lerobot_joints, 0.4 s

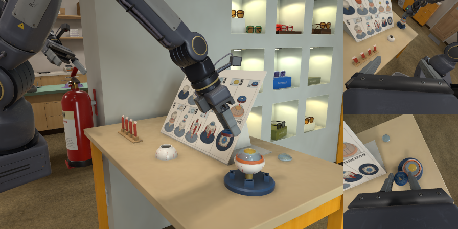R joints 46 23 6 100 138 -19 28, 444 -562 916, 38 -30 -87, -62 -79 0, 40. L joints -9 12 -3 118 46 55 90, 370 31 1072, 1 -82 -57, -92 -23 31, 110. Torso joints 513. Base. Camera -157 -869 1103, 75 63 -22, 63 -77 -3
{"right_j1.pos": 45.6, "right_j2.pos": 22.7, "right_j3.pos": 5.7, "right_j4.pos": 99.6, "right_j5.pos": 138.2, "right_j6.pos": -19.3, "right_j7.pos": 27.7, "right_grip.pos": 36, "left_j1.pos": -8.9, "left_j2.pos": 11.7, "left_j3.pos": -3.1, "left_j4.pos": 118.3, "left_j5.pos": 45.6, "left_j6.pos": 55.0, "left_j7.pos": 90.3, "left_grip.pos": 100, "t1.pos": 513.2, "forward.pos": 0.0, "left.pos": 0.0, "turn_left.pos": 0.0}

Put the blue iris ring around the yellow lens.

{"right_j1.pos": 46.2, "right_j2.pos": 28.0, "right_j3.pos": 2.5, "right_j4.pos": 91.1, "right_j5.pos": 138.6, "right_j6.pos": -21.7, "right_j7.pos": 32.2, "right_grip.pos": 34, "left_j1.pos": -8.9, "left_j2.pos": 11.7, "left_j3.pos": -3.1, "left_j4.pos": 118.3, "left_j5.pos": 45.6, "left_j6.pos": 55.0, "left_j7.pos": 90.3, "left_grip.pos": 100, "t1.pos": 513.2, "forward.pos": 0.0, "left.pos": 0.0, "turn_left.pos": 0.0}
